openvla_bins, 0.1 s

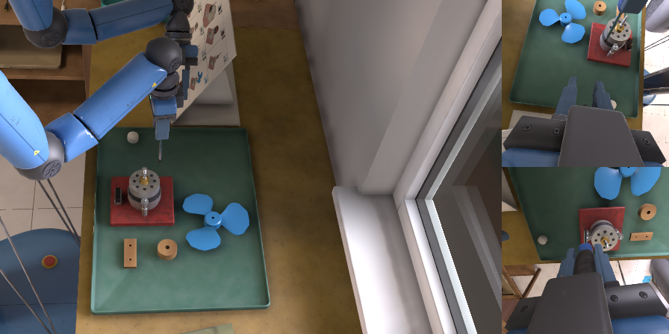R -206 -89 1560, -13 62 77, 24 77 -59, 28. L -182 -179 1686, -3 99 16, -99 0 -16, 28. Base. Camera 1399, 13 -62 -77

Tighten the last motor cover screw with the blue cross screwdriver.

133 131 125 133 104 99 0 128 128 128 128 128 128 75 128 128 128
